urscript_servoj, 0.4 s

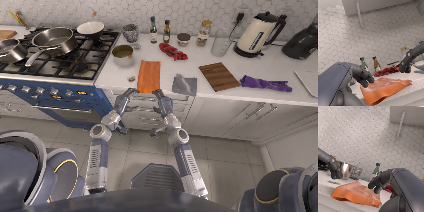R joints 41 -21 -60 98 100 -8 -100, 468 66 445, 64 52 -56, 64 3 77, 70, tips 15 4 125, 23 90 126, 6 89 125, -10 40 66, -21 39 60. L joints 8 -19 8 106 98 -38 -77, 464 163 445, 68 -48 -56, -64 -2 -76, 70, tips 15 -4 125, 24 -89 126, 7 -89 125, -10 -40 66, -22 -39 60. Torso joints 599. Base. Head 6 57. Camera 101 8 970, 54 5 -84, 10 -100 0
servoj([0.7105, -0.3674, -1.0424, 1.7057, 1.7515, -0.1479, -1.7435]) # right
rq_move(69) # right
set_thumb([0.015, 0.004, 0.125]) # right
set_index([0.023, 0.090, 0.126]) # right
set_middle([0.006, 0.089, 0.125]) # right
set_ring([-0.010, 0.040, 0.066]) # right
set_little([-0.021, 0.039, 0.060]) # right
servoj([0.1396, -0.3288, 0.1415, 1.8448, 1.7073, -0.6564, -1.3477]) # left
rq_move(70) # left
set_thumb([0.015, -0.004, 0.125]) # left
set_index([0.024, -0.089, 0.126]) # left
set_middle([0.007, -0.089, 0.125]) # left
set_ring([-0.010, -0.040, 0.066]) # left
set_little([-0.022, -0.039, 0.060]) # left
set_torso([0.599])
set_base([0.000, 0.000, 0.0000])
set_head([0.0981, 0.9994])

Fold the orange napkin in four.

servoj([0.9798, -0.4145, -1.1693, 1.5910, 1.9576, -0.3342, -2.0587]) # right
rq_move(104) # right
set_thumb([0.015, 0.016, 0.125]) # right
set_index([0.023, 0.084, 0.126]) # right
set_middle([0.006, 0.082, 0.125]) # right
set_ring([-0.010, 0.040, 0.064]) # right
set_little([-0.021, 0.039, 0.057]) # right
servoj([0.1842, -0.2632, 0.0866, 1.7122, 1.9041, -0.6790, -1.5953]) # left
rq_move(104) # left
set_thumb([0.015, -0.016, 0.125]) # left
set_index([0.024, -0.083, 0.126]) # left
set_middle([0.007, -0.082, 0.125]) # left
set_ring([-0.010, -0.040, 0.064]) # left
set_little([-0.021, -0.039, 0.058]) # left
set_base([0.000, 0.000, -0.0002])
